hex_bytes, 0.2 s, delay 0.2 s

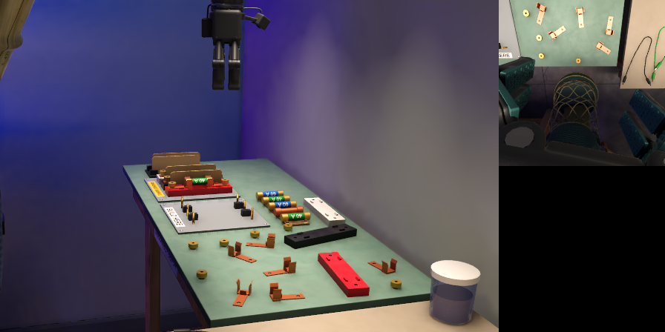R -39 203 1373, 1 100 0, 2 0 -100, 112. Base. Camera 621, 1 26 97, 100 -3 0

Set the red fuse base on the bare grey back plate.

80A7FC7FB80B7ED7FF0029D580685E
